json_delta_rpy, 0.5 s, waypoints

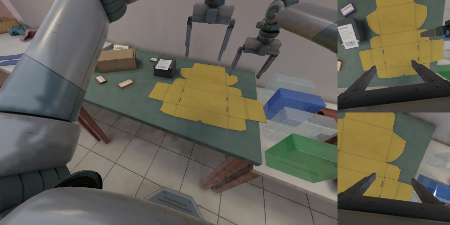R 784 -193 119, 6 1 -100, 10 -100 0, 128. L 676 36 234, 0 0 -100, 0 -100 0, 128. Base. Head 17 49. Camera 131 22 464, 62 19 -76, 30 -96 0

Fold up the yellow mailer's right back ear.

{"right": {"position": {"x": -7.9, "y": 5.4, "z": -8.1}, "rotation": {"roll": 2.4, "pitch": 3.7, "yaw": -5.3}}, "left": {"position": {"x": -0.3, "y": -0.1, "z": 0.3}}}
